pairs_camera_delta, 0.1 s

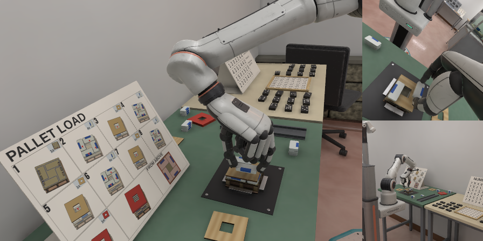R 168 108 686, 9 90 43, 90 11 -43, 29, tips 21 30 176, 21 97 178, 9 64 89, -14 60 80, -31 59 72. Base. Camera 483, -9 -90 -42

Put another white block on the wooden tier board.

position x=+0 y=+0 z=+0 rotation rx=-0.4 ry=-0.2 rz=+0.3 grip=-15 thumb thumb_x=+1 thumb_y=+10 thumb_z=-2 index index_x=+1 index_y=-10 index_z=-2 middle middle_x=+0 middle_y=+0 middle_z=+0 ring ring_x=+0 ring_y=+0 ring_z=-1 little little_x=+1 little_y=+0 little_z=+0 | base forward=+0 left=+0 turn_left=+0.0
